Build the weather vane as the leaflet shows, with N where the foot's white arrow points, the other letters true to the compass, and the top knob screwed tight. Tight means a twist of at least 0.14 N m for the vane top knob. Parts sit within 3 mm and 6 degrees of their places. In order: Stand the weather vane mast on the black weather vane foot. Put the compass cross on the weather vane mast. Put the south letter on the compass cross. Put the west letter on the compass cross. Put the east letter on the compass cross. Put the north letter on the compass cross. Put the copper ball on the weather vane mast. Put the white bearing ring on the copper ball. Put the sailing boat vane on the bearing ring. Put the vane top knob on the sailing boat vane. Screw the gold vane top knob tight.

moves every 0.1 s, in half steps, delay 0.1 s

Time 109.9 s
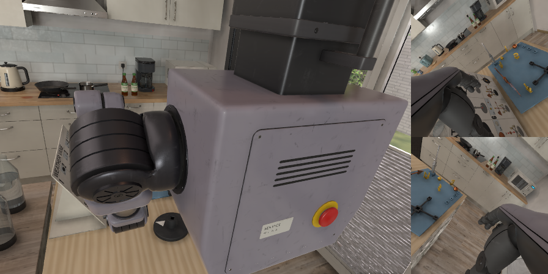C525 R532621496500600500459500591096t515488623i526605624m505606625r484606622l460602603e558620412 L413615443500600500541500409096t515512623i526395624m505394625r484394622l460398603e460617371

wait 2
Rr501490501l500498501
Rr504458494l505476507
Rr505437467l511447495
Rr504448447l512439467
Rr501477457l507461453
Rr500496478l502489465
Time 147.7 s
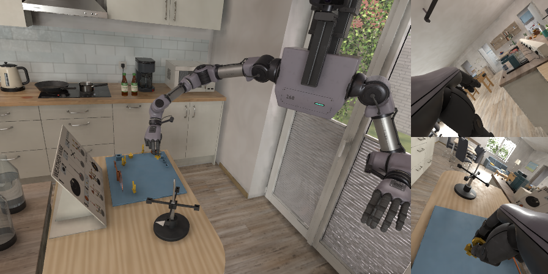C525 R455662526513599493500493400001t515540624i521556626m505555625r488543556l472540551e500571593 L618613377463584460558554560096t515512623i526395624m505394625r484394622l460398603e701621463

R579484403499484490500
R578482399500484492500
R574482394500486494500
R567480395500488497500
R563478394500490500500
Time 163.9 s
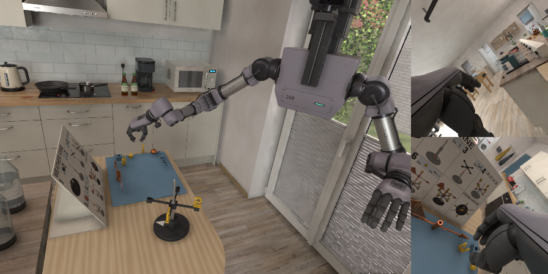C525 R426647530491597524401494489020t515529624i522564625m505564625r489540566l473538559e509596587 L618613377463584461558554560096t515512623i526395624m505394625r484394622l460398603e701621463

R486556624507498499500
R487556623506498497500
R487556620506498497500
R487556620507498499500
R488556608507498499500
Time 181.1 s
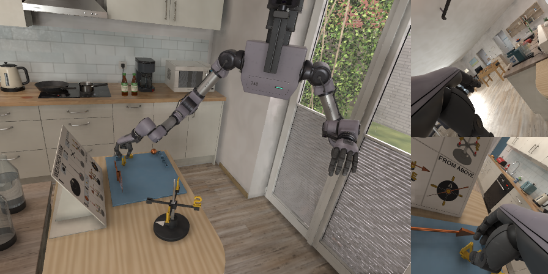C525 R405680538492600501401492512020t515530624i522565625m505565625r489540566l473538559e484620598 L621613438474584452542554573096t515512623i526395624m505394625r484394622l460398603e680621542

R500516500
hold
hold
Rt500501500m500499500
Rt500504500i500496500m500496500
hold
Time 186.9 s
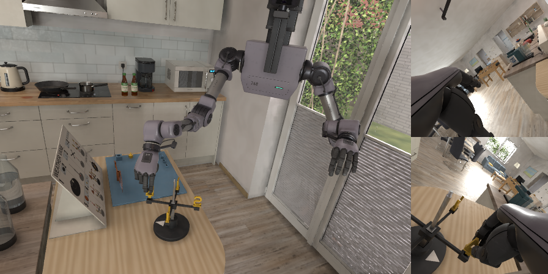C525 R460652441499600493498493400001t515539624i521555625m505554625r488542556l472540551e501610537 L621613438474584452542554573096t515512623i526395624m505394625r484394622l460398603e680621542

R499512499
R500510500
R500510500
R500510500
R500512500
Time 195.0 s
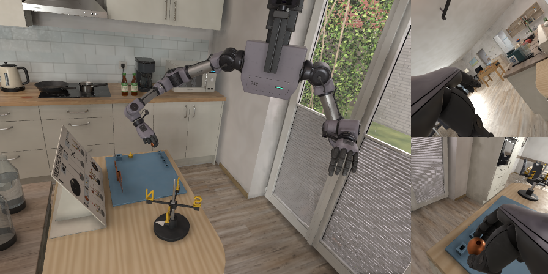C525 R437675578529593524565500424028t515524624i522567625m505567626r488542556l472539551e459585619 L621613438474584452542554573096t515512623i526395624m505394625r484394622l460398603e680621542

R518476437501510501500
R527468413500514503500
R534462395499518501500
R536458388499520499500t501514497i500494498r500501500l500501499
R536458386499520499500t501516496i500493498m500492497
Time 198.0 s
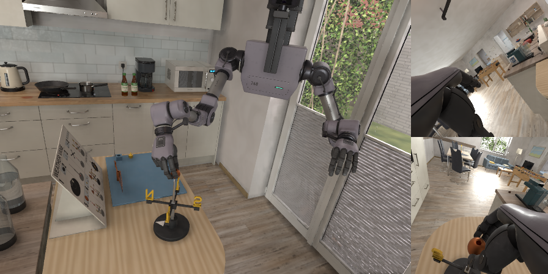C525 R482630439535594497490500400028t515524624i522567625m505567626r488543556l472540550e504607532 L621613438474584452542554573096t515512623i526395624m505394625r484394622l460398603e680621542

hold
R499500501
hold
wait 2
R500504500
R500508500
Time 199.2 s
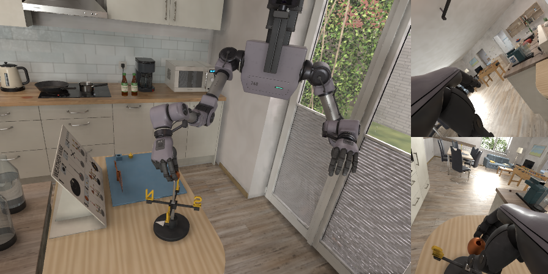C525 R482632439535593497490501400028t515524624i522567625m505567625r488543556l472540550e504607533 L621613438474584452542554573096t515512623i526395624m505394625r484394622l460398603e680621542

R500510500
R500510500
R500510500
R500508500
hold
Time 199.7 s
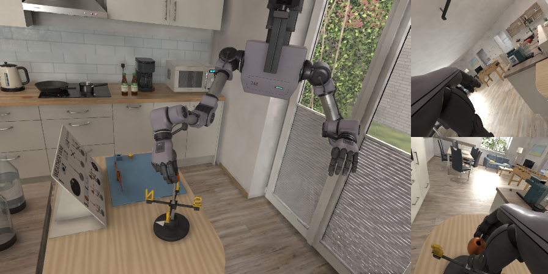C525 R482635439535593497490501400028t515524624i522567625m505567625r488543556l472540550e504608533 L621613438474584452542554573096t515512623i526395624m505394625r484394622l460398603e680621542

hold
hold
R500518500
R500540500
R500554500
R499556501
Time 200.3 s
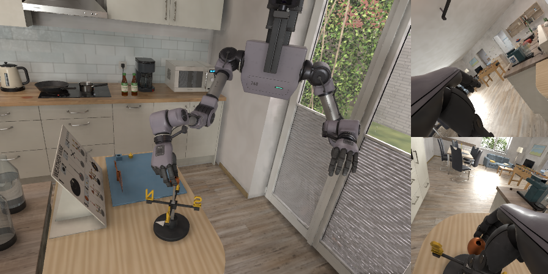C525 R482641439536593498490501400028t515524624i522567625m505567625r488543556l472540550e505609534 L621613438474584452542554573096t515512623i526395624m505394625r484394622l460398603e680621542

R499558501
R500558500
R500554500
R500544500t500510498i500496499m500495498
R500528500t500503500i500499500m500498500
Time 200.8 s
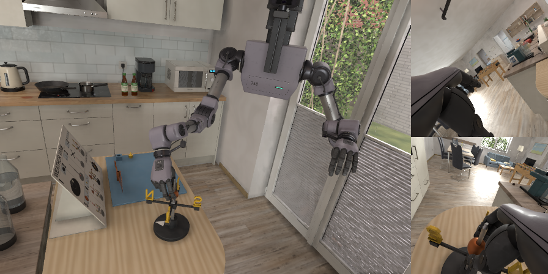C525 R482655439536593498490501400028t515524624i522567625m505567625r488543556l472540550e505609535 L621613438474584452542554573096t515512623i526395624m505394625r484394622l460398603e680621542

R500512500t500499500i500501500m500501500
hold
Rt500499500i500501500m500501500
Ri500501500m500501500
Rt500497500i500503500m500503500
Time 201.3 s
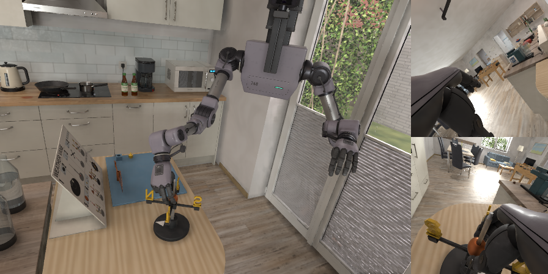C525 R482658439535593497490501400033t515521625i522569625m505569626r488543556l472540550e505610535 L621613438474584452542554573096t515512623i526395624m505394625r484394622l460398603e680621542

Rt500495500i501506500m500507500r500499503l500499503
Rt500496500r500498506l501498505
Rt500499500r500497507l501497506
R499498499r500499506l500499505
R494482500r500500504l500500504
R486462505t500503500i500499500m500498500r500500503l500500503
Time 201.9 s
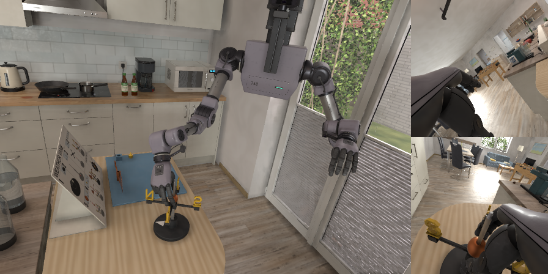C525 R482658439536593497490501400042t515518625i523575625m505576626r489540564l473538557e505609535 L621613438474584452542554573096t515512623i526395624m505394625r484394622l460398603e680621542

R470460535501508501500t500502500i500499500m500499499
R460474572503516500500t500506499i500497500m500496499r500499500
R459500603503522497500t500501500i500499500m500498500r500500501
R459516618503528497500t500501500m500499500
R459524627501530499500t500507499i500496499m500497499r500501499l500500499
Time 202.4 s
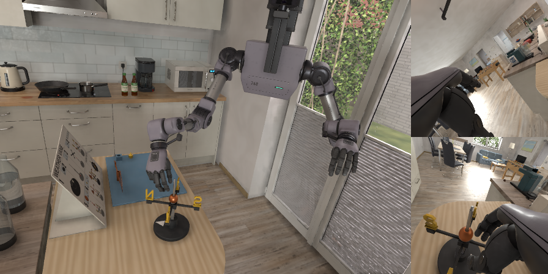C525 R473652455535594494478502403036t515522624i523573625m505572625r489540566l473537559e500620554 L621613438474584452542554573096t515512623i526395624m505394625r484394622l460398603e680621542

R456526630501530499500t500501500i500499500m500499500r500500499l500501500
R453526627502528496500t500505499i500497500m500497500l500500499
R449524622502528496500t500497501i500501501m500501501r500500501l500500501
R444524619503530497500
R438526616503530497500i500501500m500501500
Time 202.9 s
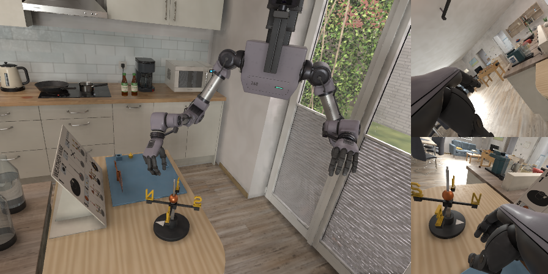C525 R460658487533593486452504412031t515525624i523571625m505571625r489540566l473538559e488623593 L621613438474584453542554573096t515512623i526395624m505394625r484394622l460398603e680621542

R430526613502530496500
R426524608500530497500
R422524607501532499500
R419526607501532499500
R418526600500530497500
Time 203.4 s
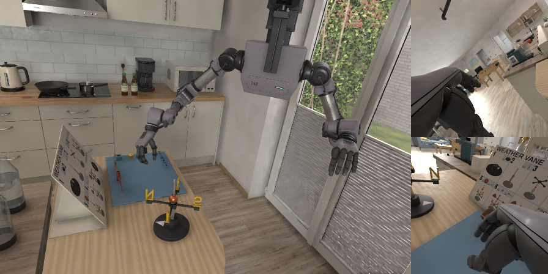C525 R443664514530593479431506427033t515523625i523571625m505571625r489540566l473538560e475607618 L621613438474584453542554573096t515512623i526395624m505394625r484394622l460398603e680621542

R412524597500530497500
R407524591501530499500
R401526588501532499500
R396526582500532497500
R393524579500530497500
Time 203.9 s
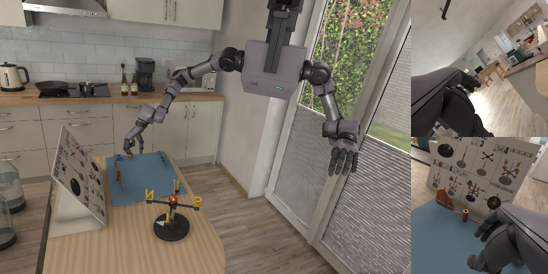C525 R416671540525592471413508451034t515523625i523572625m505571625r489540566l473538560e464586629 L621613438474584452542554573096t515512623i526395624m505394625r484394622l460398603e680621542

R392522574501530499500
R392524574501530499500
R398528569500528500500
R411532560500524500500
R443540538503516500500
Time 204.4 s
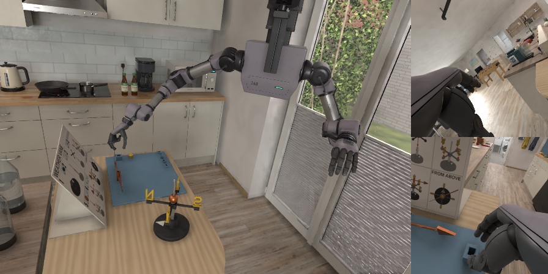C525 R388677559519592464404510475034t515523625i523572625m505571625r489540566l473538560e463592621 L621613438474584452542554573096t515512623i526395624m505394625r484394622l460398603e680621542

R478544515
R497534503
hold
R499502499
R500500497500500500500
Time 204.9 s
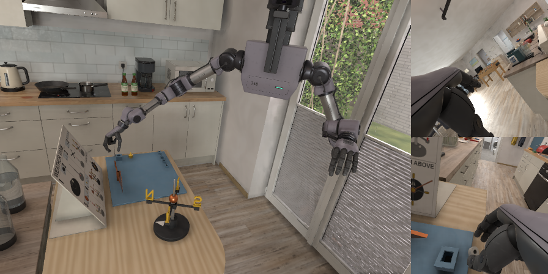C525 R383684563517592464403510480034t515523625i523572625m505571625r489540566l473538560e464598614 L621613438474584452542554573096t515512623i526395624m505394625r484394622l460398603e680621542

hold
hold
R500504500498494504500
R500508500497486508500
R501516501497480508500
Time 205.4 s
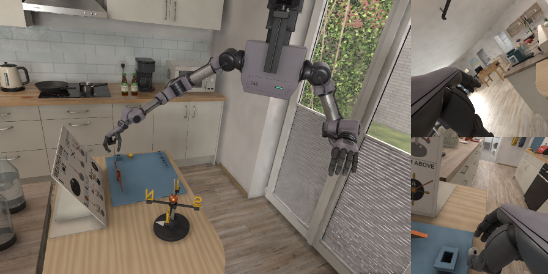C525 R383685563516592464403508477034t515523625i523572625m505571625r489540566l473538560e464598613 L621613438474584452542554573096t515512623i526395624m505394625r484394622l460398603e680621542

R501522501497478508500
R499526499497486506500
R499526499
R501520499500498500500
hold
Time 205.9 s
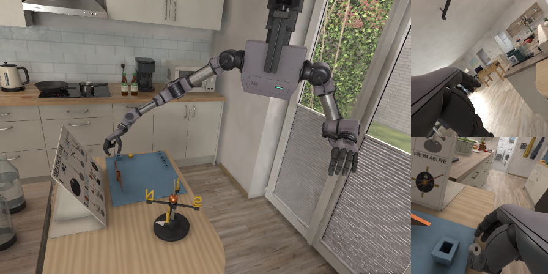C525 R383691563516592464406503466034t515523625i523572625m505571625r489540566l473538560e463600604 L621613438474584452542554573096t515512623i526395624m505394625r484394622l460398603e680621542

hold
Rt499503499i500499500m500499500
Rt499507500i500495500m500495500
Rt499506500
Ri500495500m500495500
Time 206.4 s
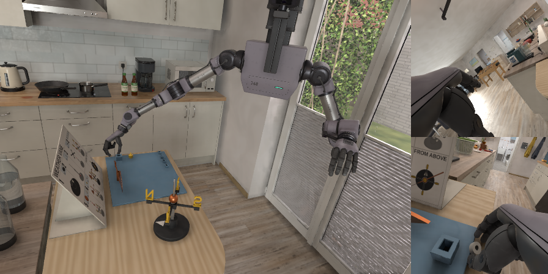C525 R383691563517592464406503465028t516525625i522568625m505567625r489540566l473538560e463600603 L621613438474584452542554573096t515512623i526395624m505394625r484394622l460398603e680621542

Rt499507499i500495500m500495500
Ri500495500m500495500
Rt500507499i500495500m500495500
Rt500505500i500495500m500495500
Rt500499500i500495500m500501500
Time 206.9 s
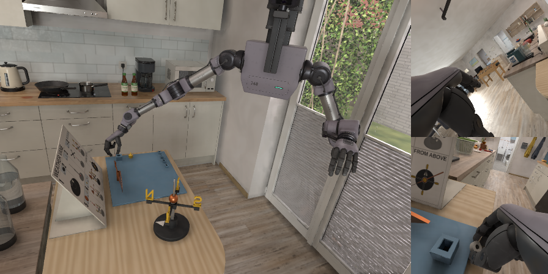C525 R383691563516592464406503465017t515530625i522562626m505561626r489540566l473538560e463600603 L621613438474584452542554573096t515512623i526395624m505394625r484394622l460398603e680621542

Rt500504499i500498499m500498499l500500499
Rt501510497i500497498m500496498r500500497l500500498
Rt502516495i500495497m500493497l500500497
R503500500r500500497
R503488500i499493498m500493497r500500497l500500498
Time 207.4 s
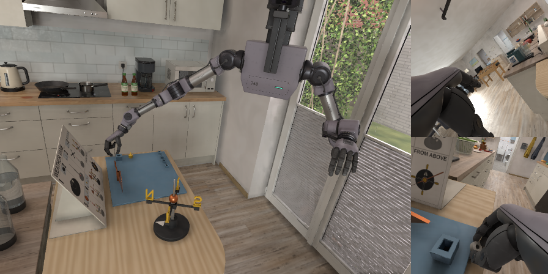C525 R383691563516592464406503465014t515531624i522561625m505561625r489540564l473538557e463600603 L621613438474584452542554573096t515512623i526395624m505394625r484394622l460398603e680621542

R500472500r500500497l500500498
R499458501r500500497l500500498
R497450500r500500497l500500498
R500456500
R501466499r500501497l500501498
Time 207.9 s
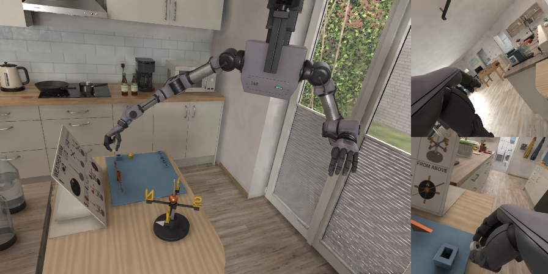C525 R383681563516592464406503465014t515532624i522561625m505561625r489540559l473538554e462593616 L621613438474584452542554573096t515512623i526395624m505394625r484394622l460398603e680621542

R501482499
hold
R501500499r500501499l500501498
hold
hold
R515490481501494501500
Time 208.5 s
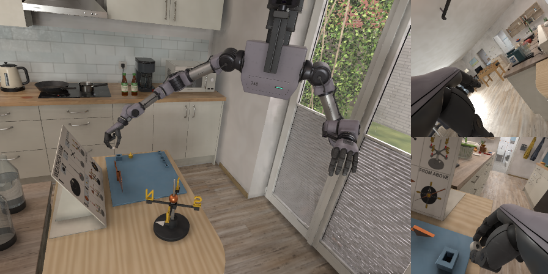C525 R383679563516592464406503465014t515532624i522561625m505561625r488542556l472539551e462591618 L621613438474584452542554573096t515512623i526395624m505394625r484394622l460398603e680621542

R532482458506486503500
R551474434507480505500
R563466418508476506500
R574462408510472508500
R574460406510470508500
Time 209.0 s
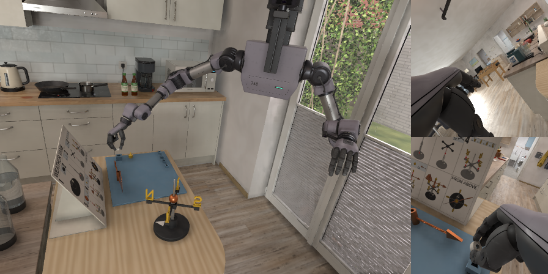C525 R397671546517595474414502449014t515532624i522561625m505561625r488542556l472539551e462589622 L621613438474584452542554573096t515512623i526395624m505394625r484394622l460398603e680621542

R577460403508468506500
R577460403508470506500
R577460403508470509500
R577460403508468509500
R578458402507468510500
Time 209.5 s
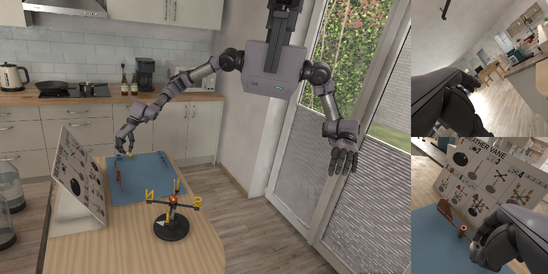C525 R417661521515598487432501427014t515532624i522561625m505561625r488542556l472539551e465597616 L621613438474584452542554573096t515512623i526395624m505394625r484394622l460398603e680621542

R578458402507470510500
R578460404507470510500
R577460403505468509500
R575460404504470510500
R576460406504470513500
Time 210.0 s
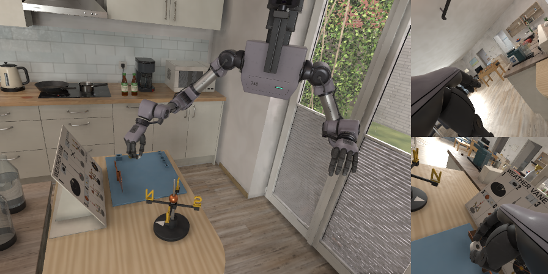C525 R437650496508600495454499411014t515532624i522561625m505561625r488542556l472539551e477616593 L621613438474584452542554573096t515512623i526395624m505394625r484394622l460398603e680621542

R579460403504470513500
R578460404502470511500
R579460403502468511500
R575462407502470511500
R578460404502470511500
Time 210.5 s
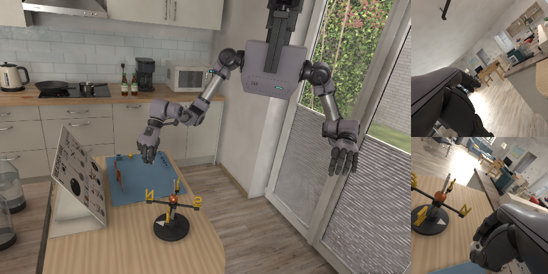C525 R458639470498600498481498402014t515532624i522561625m505561625r488542556l472539551e497622561 L621613438474584452542554573096t515512623i526395624m505394625r484394622l460398603e680621542

R578460407501470513500
R579460406499468514500
R576462409498470513500
R570468414499472511500
R561478425498476510500
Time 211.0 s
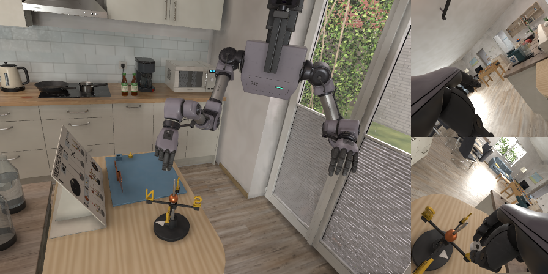C525 R476630448488599496507497400014t515532624i522561625m505561625r488542556l472539551e512616540 L621613438474584452542554573096t515512623i526395624m505394625r484394622l460398603e680621542

R539502454498484507500
R519522480
R504522496
R500510500
hold
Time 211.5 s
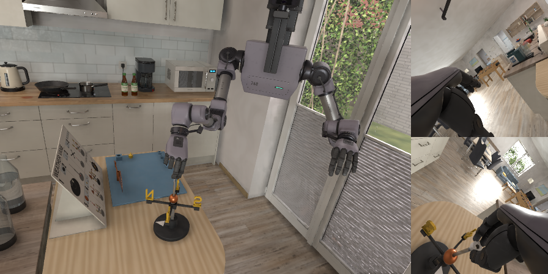C525 R483632439484599494516497401014t515532624i522561625m505561625r488542556l472539551e519611532 L621613438474584452542554573096t515512623i526395624m505394625r484394622l460398603e680621542

hold
R500502500
R500504500497498500500
R500508500
R500510500499500499500
R500510500
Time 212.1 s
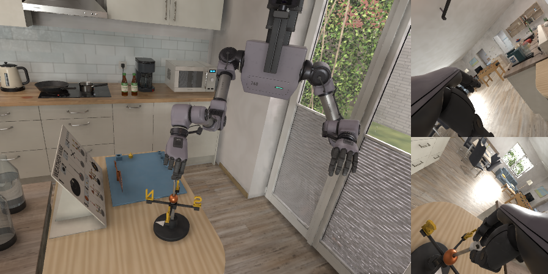C525 R483633439485599493517496402014t515532624i522561625m505561625r488542556l472539551e519612533 L621613438474584452542554573096t515512623i526395624m505394625r484394622l460398603e680621542

R500510500
R499512501
R500512500
R500510500
R500510500
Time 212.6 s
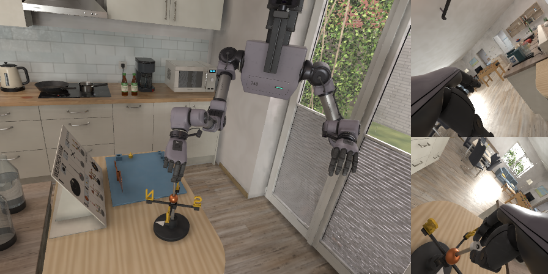C525 R483636439485599493517496402014t515532624i522561625m505561625r488542556l472539551e519613534 L621613438474584452542554573096t515512623i526395624m505394625r484394622l460398603e680621542

R500510500
hold
hold
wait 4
R500498500t501512496r500501499l500501500
hold
